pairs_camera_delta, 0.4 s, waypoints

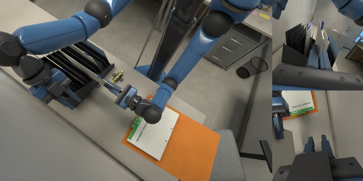R -225 43 435, 32 60 73, -55 75 -38, 22. L -120 -24 524, -82 -54 18, 56 -80 20, 6. Base. Camera 760, 11 -37 -92

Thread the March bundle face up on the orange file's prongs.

R: position x=+0 y=+0 z=+0 | L: position x=+83 y=+56 z=-12 rotation rx=+0.2 ry=-0.2 rz=+0.2 grip=-6 | base forward=+0 left=+0 turn_left=+0.0
